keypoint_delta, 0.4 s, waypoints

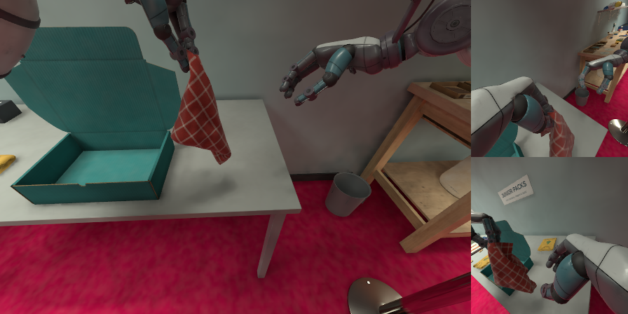R 139 176 422, -72 66 -21, -28 1 96, 40, tips 21 28 153, 30 88 154, 6 88 155. L -99 105 412, 34 93 -14, -40 1 -92, 0, tips 19 -51 153, 31 -64 155, 7 -60 153. Base. Head -5 42. Camera 489, 0 67 74, 100 0 0

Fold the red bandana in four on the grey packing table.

R491493502489491506494491498t500500500i500500500m500499500 L507498509486501489493501485t506470487i498522490m500507496 B500500500 E499499
